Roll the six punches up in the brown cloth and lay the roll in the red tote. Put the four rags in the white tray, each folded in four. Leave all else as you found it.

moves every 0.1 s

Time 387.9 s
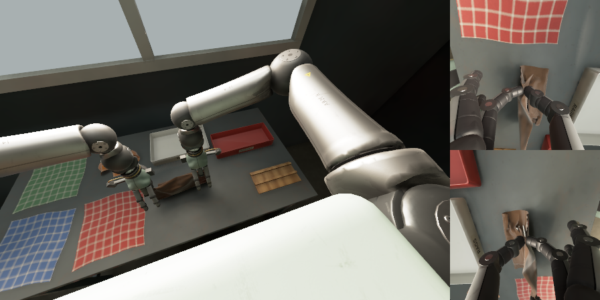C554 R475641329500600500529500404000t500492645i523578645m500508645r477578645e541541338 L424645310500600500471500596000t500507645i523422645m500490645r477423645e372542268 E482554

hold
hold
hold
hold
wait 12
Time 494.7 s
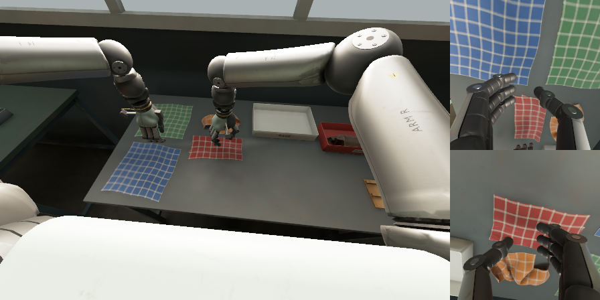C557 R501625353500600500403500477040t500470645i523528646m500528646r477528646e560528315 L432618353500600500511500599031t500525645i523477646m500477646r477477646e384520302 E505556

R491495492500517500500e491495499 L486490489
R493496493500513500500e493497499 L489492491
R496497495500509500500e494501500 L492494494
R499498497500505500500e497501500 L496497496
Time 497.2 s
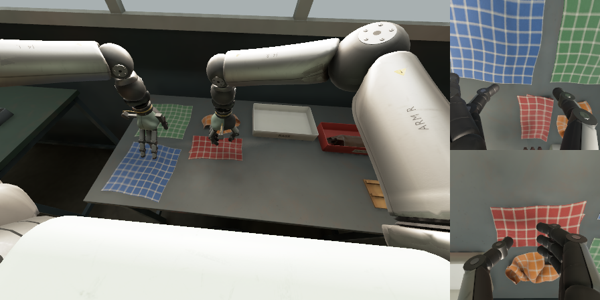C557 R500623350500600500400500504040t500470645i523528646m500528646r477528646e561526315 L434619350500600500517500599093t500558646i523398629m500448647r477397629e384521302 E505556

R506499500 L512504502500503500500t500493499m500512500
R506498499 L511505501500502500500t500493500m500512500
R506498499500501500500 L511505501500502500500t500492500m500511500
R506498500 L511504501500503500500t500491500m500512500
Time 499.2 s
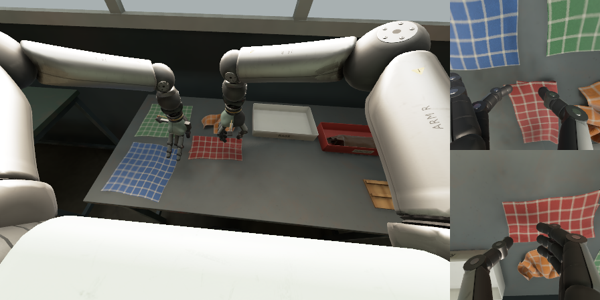C557 R510622353500600500400500509040t500470645i523528646m500528646r477528646e568526314 L456634355500600500534500594044t500532645i523398630m500471647r477399630e402526317 E505556

R504499501500501500500 L510507502501501500500
R504499501 L511507502501502500500
R504500500 L510506502
R504500500 L509505502500501500500
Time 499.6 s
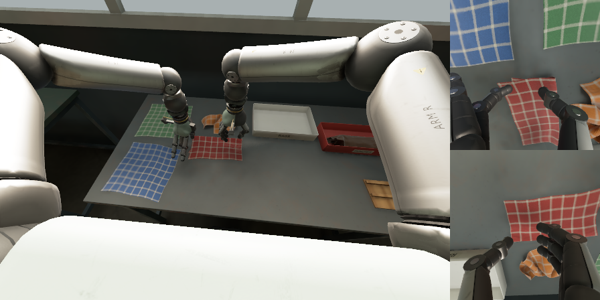C557 R511623354500600500401500510040t500470645i523528646m500528646r477528646e568526314 L460637357500600500535500594044t500532645i523398630m500471647r477399630e406528319 E505556

L506503500
hold
Lr500498498
hold
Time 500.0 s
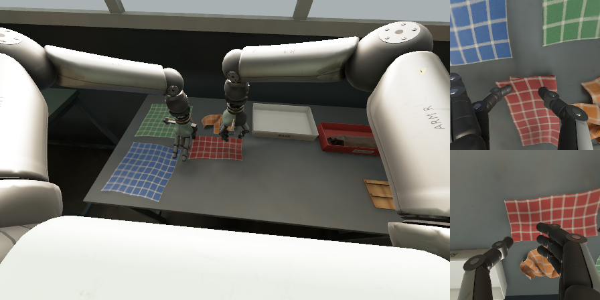C557 R511623354500600500401500510040t500470645i523528646m500528646r477528646e569526314 L461638357500600500536500593044t500532645i523398630m500471647r477399630e408528320 E505556

hold
R501499499
L500500499500501500500
L500504499500503501500
L499509499500505501500
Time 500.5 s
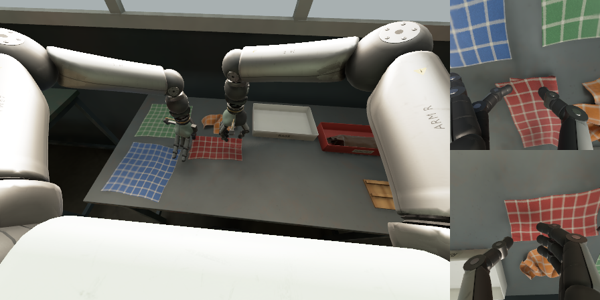C557 R511623354500600500401500510040t500470645i523528646m500528646r477528646e568526314 L461639357500600500539500592044t500532645i523398630m500471647r477399631e408529320 E505556

L500511499500505500500
L500510499500504500500
L500508498500503500500
L501505498
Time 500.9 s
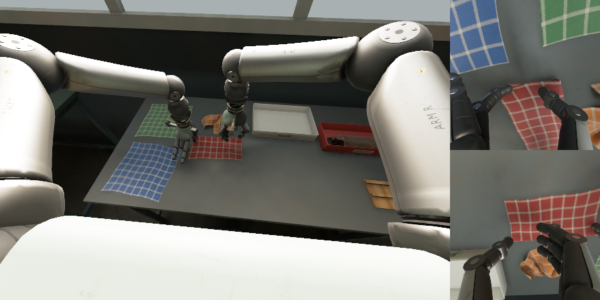C557 R511623354500600500401500510040t500470645i523528646m500528646r477528646e568526314 L460644357500600500543500590044t500532645i523398630m500471647r477399631e409531321 E505556

L501505499501501500500
L501505499
L500503499500500500500
hold
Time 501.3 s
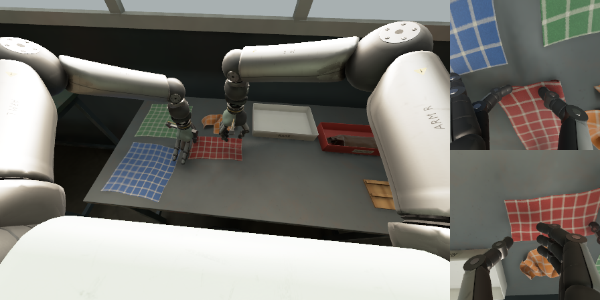C557 R511623354500600500401500510040t500470645i523528646m500528646r477528646e568526314 L460646357500600500544500590044t500532645i523398630m500471647r477399631e409532321 E505556

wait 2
L501500499
L501502499
L501503499
L501502499
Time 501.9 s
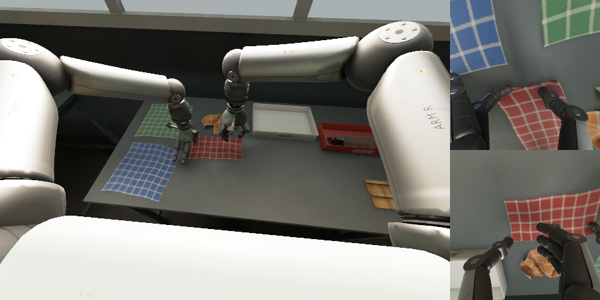C557 R511622354500600500401500510040t500470645i523528646m500528646r477528646e568526314 L460646357500600500544500590044t500532645i523398630m500470647r477399631e409533322 E505556

L500503498
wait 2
L500502499t500504501m500495500
L500502499500498500500t500508501m500490500
L500502499500497500500t500514501m500485500
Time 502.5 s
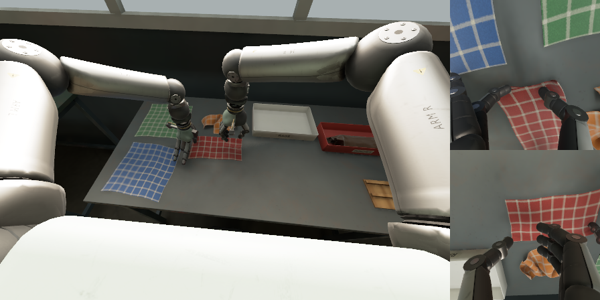C557 R511623354500600500401500510040t500470645i523528646m500528646r477528646e568526315 L460646357500600501543499590046t500533645i523398630m500469646r477399631e409533322 E505556

L500501498499497500500t500519500m500481500
L501501498499497500500t500521499m500481499
L501502499500497500500t500517499m500494500
L501501500500497501500t500512499m500501500
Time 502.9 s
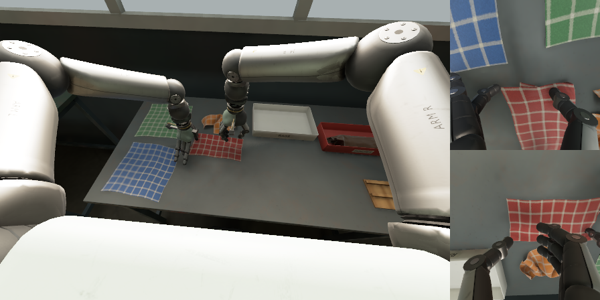C557 R511623354500600500401500510040t500470645i523528646m500528646r477528646e568526314 L460647357500600501538499592085t500553645i523398630m500450646r477399631e409534322 E505556

L500501499499496501500t500494500i500500499m500511500r500499499
L501501499500496500500t500478499i500503502m500526498r500502501
L501501499500497500500t500467497i500505504m500539493r500504504
L500501498500497500500t500470496i500506505m500534492r500506505
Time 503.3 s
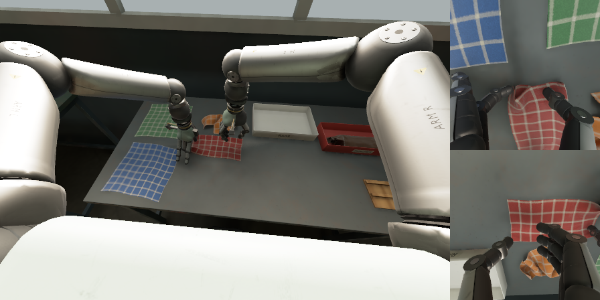C557 R511623354500600500401500510040t500470645i523528646m500528646r477528646e568526314 L460647358500600501534499594050t500540644i523404635m500472644r477403634e409534322 E505556

L500502498499497500500t500478497i500505504m500519496r500506505
L500502499499498500500t500486499i500504503m500505501r500506504
Lt500493500i500504502m500498503r500505504
Lt500497501i500503502m500496503r500504503
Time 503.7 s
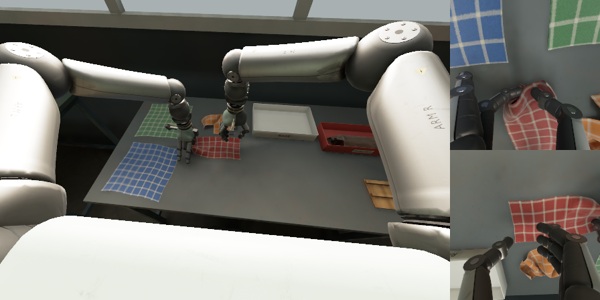C557 R511623354500600500401500510040t500470645i523528646m500528646r477528646e568526314 L460647358500600500532500595012t500519641i523410639m500489642r477409639e409534322 E505556

Lt500499502i500501500m500496503r500504503
Lt500501502i500502501m500496502r500501500
L500501497t500501502i500499499m500496502r500496497
Li500499499r500493495
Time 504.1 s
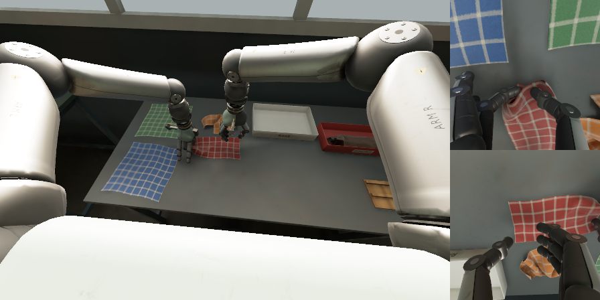C557 R511623354500600500401500510040t500470645i523528646m500528646r477528646e568526314 L460647358500600501532499595016t500518643i523412640m500485644r477412641e409534322 E505556

L500498497t500502502i500496497m500496502r500490493
L500491498i500495496r500491493
L501485498i500494496r500493495
L501482498i500494496r500495496
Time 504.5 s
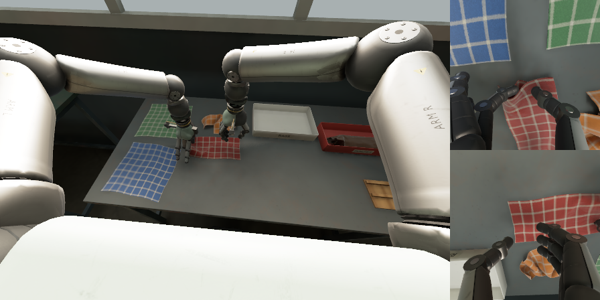C557 R511623354500600500401500510040t500470645i523528646m500528646r477528646e568526314 L460643357500600500532500595021t500520645i523406636m500481646r477404635e408532321 E505556

L501482499t500505501i500491493m500496501r500492493
L501483499t500508500i500492494m500492500r500495496
L501488499t500511500m500489500r500497497
L500494499t500512500m500488500r500498498
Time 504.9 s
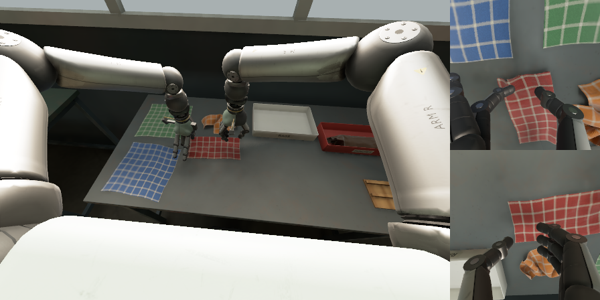C557 R511622354500600500401500510040t500470645i523528646m500528646r477528646e568526314 L460637357500600500531500595037t500528645i523398629m500473646r477399630e407529320 E505556

L500498499t500513500m500488500
Lt500513500m500488500
Lt500513500m500488500
Lt500511500m500490500
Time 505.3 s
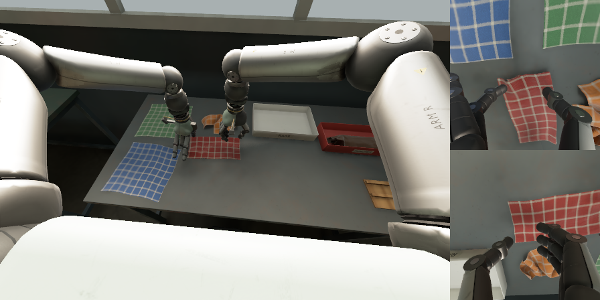C557 R511623354500600500401500510040t500470645i523528646m500528646r477528646e568526314 L460637357500600500532500595064t500541645i523397629m500460647r477398629e407529320 E505556

Lm500493500
hold
hold
R496503499 L497492498500498500500t500496500m500504500
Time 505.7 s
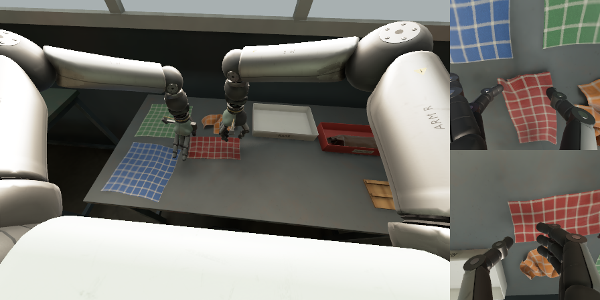C557 R511623354500600500401500510040t500470645i523528646m500528646r477528646e568526314 L460637357500600500531500595074t500546645i523397629m500455646r477398629e407529320 E505556

R491507500 L492484496500497500500t500492500m500508500
R487510500500499500500 L485480494500497500500t500489500m500511500
R486510500 L480481491500497500500t500488500m500512500
R487509500501499501500 L476484489500496500500t500488500m500512500
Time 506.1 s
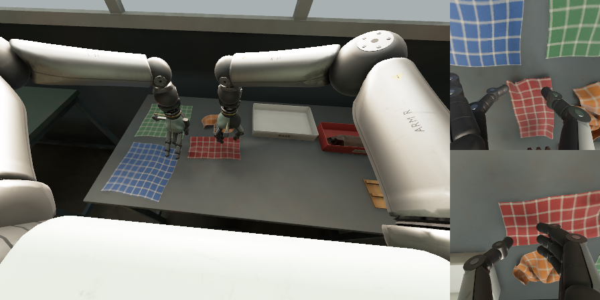C557 R505627355500600500400500509040t500470645i523528646m500528646r477528646e563529315 L453629355500600500527500596052t500536645i523397629m500466647r477398629e400525316 E505556

R489507500501499501500 L475488488500496500500t500488500m500512500
R490507500500499500500 L474490487500497501500t500497499i500501501m500505499e479495484
R490508499500499500500 L473491487500497501500t500488497i500503503m500517495r500504503e481495484
R490507500 L473491487500497500500t500498500i500501500m500501500r500499500
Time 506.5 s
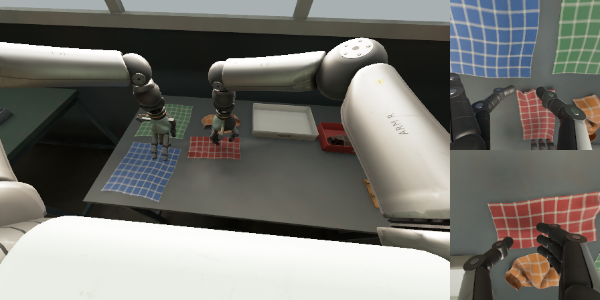C557 R501631355500600500400500508040t500470645i523528646m500528646r477528646e558532316 L441625350500600500521500598029t500526644i523398630m500480644r477399631e390523308 E505556

R490506500 L473491487500497500500t500498500m500502500r500499500
R490506500500499500500 L473491487500496500500t500489497i500501501m500513496r500502502
R490507499 L474491488500497500500t500500501i500497497m500498501r500499500
R490507499 L473491488499497500500t500496500i500497497m500504500r500501500
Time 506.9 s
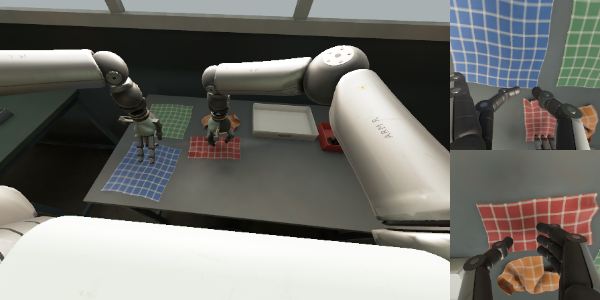C557 R496634356500600500400500507040t500470645i523528646m500528646r477528646e553534316 L429621345501600500517499599020t500521644i523401632m500484644r477400631e380524299 E505556

R490507500501499500500 L474491488500497501500t500504502i500496496m500491503r500497497
R490507500 L474491487500497501500r500498498
R490506500e484503498 L475491488500496500500i500496496
R492505499 L479493490
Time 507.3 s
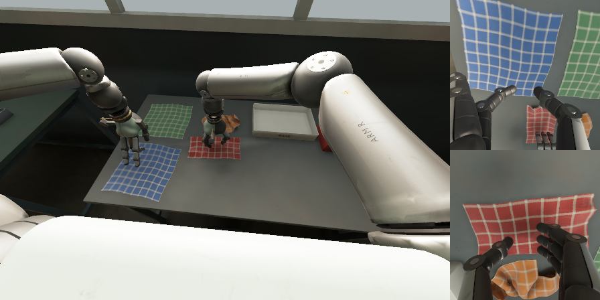C557 R492637356500600500400500506040t500470645i523528646m500528646r477528646e548536316 L419618341500600500512499599028t500524645i523401633m500478646r477398629e372526289 E505556

R495503500 L485495492500498501500
R498502499 L493496495
hold
L501499499i500496496
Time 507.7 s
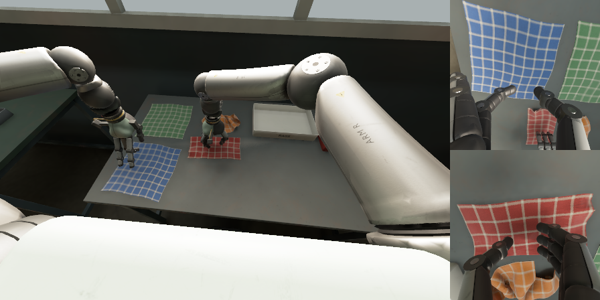C557 R490638357500600500400500506040t500470645i523528646m500528646r477528646e546537315 L415617340500600501511499599030t500524645i523402633m500477646r477398629e369527286 E505556

R501499499
R501500499
R501506499
R501512499 Li500496496
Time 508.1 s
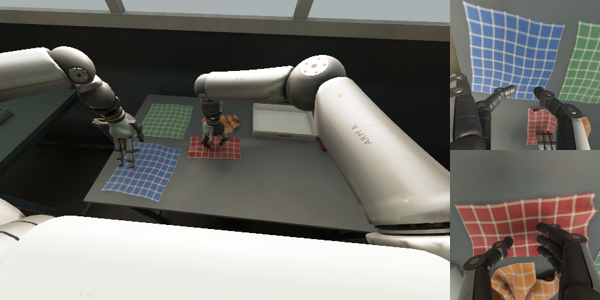C557 R490640357500600500400500506040t500470645i523528646m500528646r477528646e546538316 L415617340500600500511500599030t500524645i523402633m500477646r477398629e369527286 E505556

R501514499
R501512498
R501507498
Li500496496
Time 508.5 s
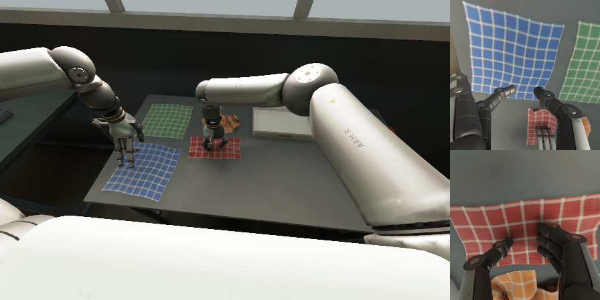C557 R490644357500600500400500506040t500470645i523528646m500528646r477528646e545541316 L415617340500600500511500599030t500524645i523402634m500477646r477398629e369527286 E505556

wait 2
R501500499
R501502499 Li500496496
R501504499
R501504498
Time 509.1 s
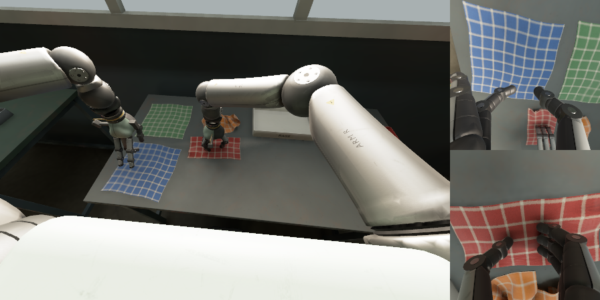C557 R490645357500600500400500506039t500470645i523528646m500528646r477528646e544542316 L415617340500600500511500599030t500524645i523403634m500477646r477398629e369527286 E505556

R501504498
Li500496497
R501503498
R501502498t500500501i500501501m500501501r500500501
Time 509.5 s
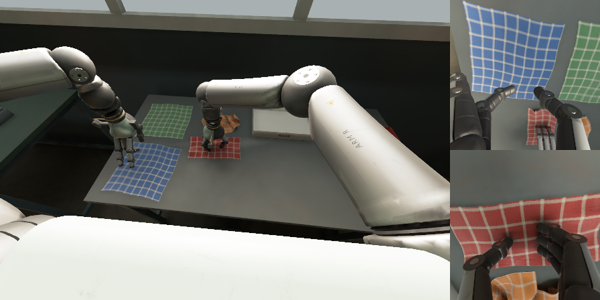C557 R490646357500600500400500506039t500470645i523528646m500527646r477528646e544542316 L415617340500600500511500599030t500524645i523402633m500477646r477398629e369527286 E505556

Li500496496
hold
Li500496497
hold
hold
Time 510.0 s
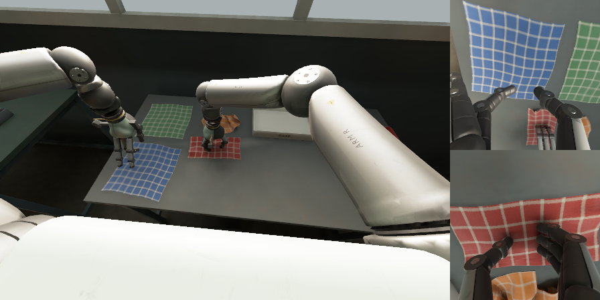C557 R490645357500600501400500506039t500470645i523528646m500527647r477528647e545542316 L415617340500600500511500599030t500524645i523400631m500477646r477398629e369527286 E505556

Rt500504500i500497500m500497500r500496500 Li500499499
Rt500506500i500495500m500495500r500494500
Rm500495500
R502502498t500506500i500495500m500495500r500494500
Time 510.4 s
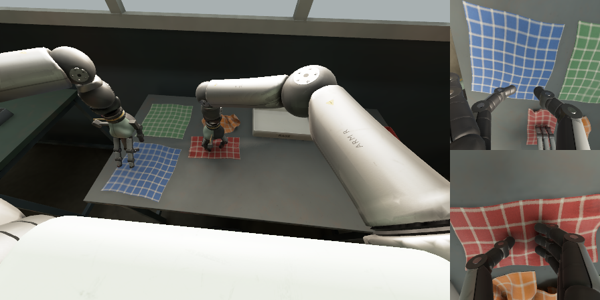C557 R490645357500600501400500506032t500474645i523524646m500524647r477524647e544542316 L415617340500600500511500599030t500524645i523398629m500477646r477398629e369527286 E505556

Rt500506500i500495500m500495500r500494500
Rt500506500m500495500r500494500
Rt500505500i500496500m500495500r500495500
Rt500505500i500496500m500495500r500495500
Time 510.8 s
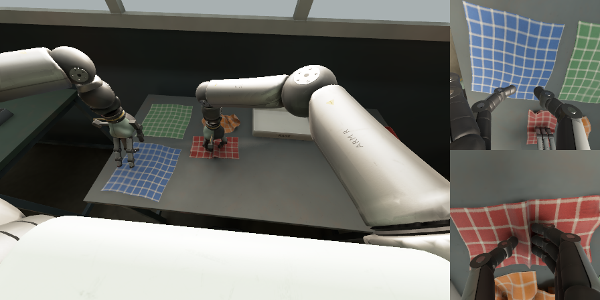C557 R490645357500600501400500506021t500480645i523519646m500518646r477517647e545542316 L415617340500600500511500599030t500524645i523398629m500477646r477398629e369527286 E505556

Rt500505500i500496500m500495500r500495500
Rt500505500i500496500m500495500r500495500
Rt500505500i500496500m500495500r500495500
R501503499t500505500i500496500m500495500r500495500
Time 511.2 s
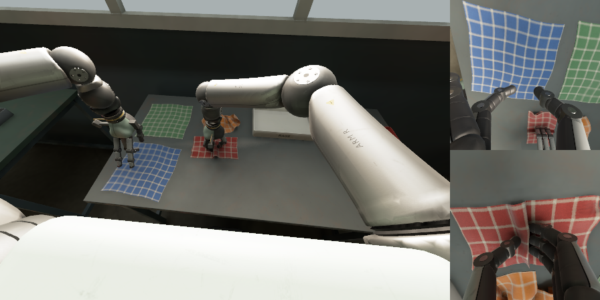C557 R490645357500600501400500506011t500484645i523515646m500514647r477512647e545542316 L415617340500600500511500599030t500524645i523398629m500477646r477398629e369527286 E505556

Rt500505500i500496500m500495500r500495500
R501502498t500501500i500496500m500495500r500495500
Ri500496501m500494500r500494500
Ri500496500m500494499r500494499
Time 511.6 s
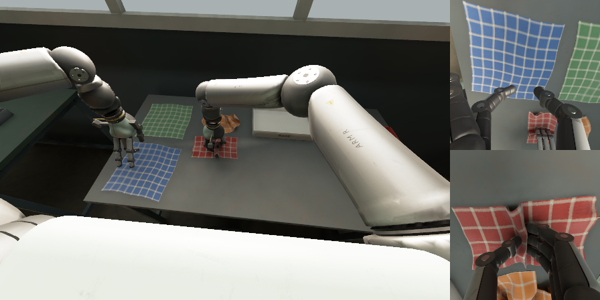C557 R490645357500600501400500506007t500485646i523511647m500510647r477507647e544542316 L415617340500600500511500599030t500524645i523398629m500477646r477398629e369527286 E505556

Ri500495500m500493499r500494499
Rt500501499i500494499m500493499r500494499
Ri500495500
R502502498i500495500m500493499r500497500
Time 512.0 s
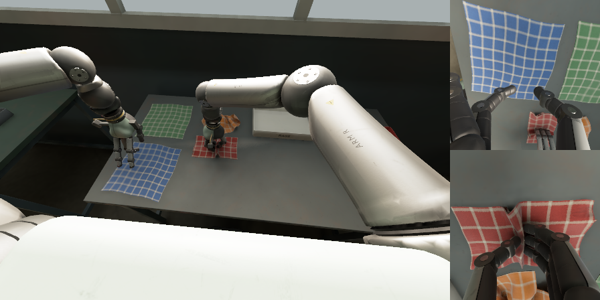C557 R490645357500600501400500506004t500484645i523506646m500506647r477502647e544542316 L415617340500600500511500599030t500524645i523398629m500477646r477398629e369527286 E505556

Ri500495500
Ri500495500
Rt500505498i500499499m500497499r500497499
Rt500509497i500498498m500496498r500496498
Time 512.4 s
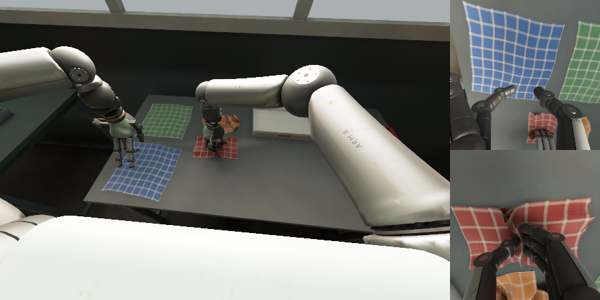C557 R490645357500600500400500506002t500483645i523502647m500503647r477501647e544542316 L415617340500600500511500599030t500524645i523398629m500477646r477398629e369527286 E505556

Rt500512495i500497497m500494497r500494497
R502502499i500497498
Rt500511496
R502503498
hold
